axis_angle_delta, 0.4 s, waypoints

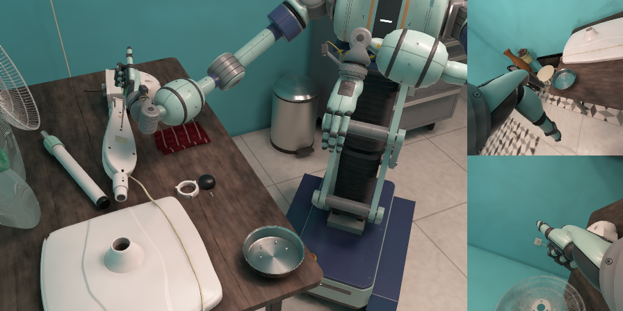R 486 -708 285, 4 -94 33, -100 -6 -5, 0, tips 68 94 80, 22 39 61, 5 38 58, -12 34 52. L 518 -42 258, 0 0 -100, -100 0 0, 96, tips 15 12 123, 21 -106 124, 4 -106 125, -13 -107 122. Camera 1496 97 982, -71 -29 -64, -38 93 0

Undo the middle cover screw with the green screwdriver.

right position: -0.7 -0.3 -0.6; rotation: 0.17 -0.23 -0.96 6.9; thumb: -0.5 0.3 0.0; index: 0.0 0.5 -0.3; middle: 0.0 0.6 -0.5; ring: 0.0 0.5 -0.5
left position: -0.1 0.0 -0.1
